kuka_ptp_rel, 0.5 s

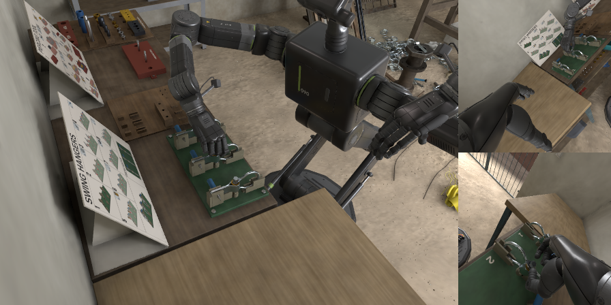R joints 115 41 -103 98 128 -52 -43, 491 -61 65, 0 9 -100, 3 100 9, 12, tips 17 28 107, 18 66 108, 6 44 74, -10 40 65, -21 39 59. L joints 128 80 -55 108 115 -109 12, 326 366 311, 0 0 -100, -87 49 0, 96, tips 15 12 123, 21 -106 124, 4 -106 125, -13 -107 122, -28 -104 102. Torso joints 171. Base. Camera 999 546 861, -48 -52 -71, -75 67 2

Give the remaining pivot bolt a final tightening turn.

R: PTP_REL {A1 1.22, A2 -11.78, A3 1.26, A4 -8.68, A5 1.20, A6 -0.23, A7 3.14}
R: GRIP(12.3)
R: SET_little({little_x -0.2, little_y 0.6, little_z 1.2})
L: PTP_REL {A1 0.04, A2 -0.08, A3 0.01, A4 -0.10, A5 -0.03, A6 -0.05, A7 -0.01}
